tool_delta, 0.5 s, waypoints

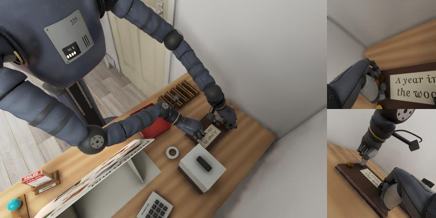R 192 722 351, 48 85 -21, 77 -52 -37, 0, tips 21 44 80, 17 51 125, 6 44 75, -10 40 66, -22 39 60. L 313 728 403, 0 100 0, -94 0 34, 16, tips 18 -25 107, 17 -69 108, 6 -43 74, -10 -41 64, -21 -39 57. Base. Camera 743, 3 82 57, 100 -3 0

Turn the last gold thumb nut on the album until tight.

R496491515503499499500t500500500i501493497m500500500r500500500l500500500 L501498502501500387500t500500500i499499500m500500500r500500502l500500501 B500500500
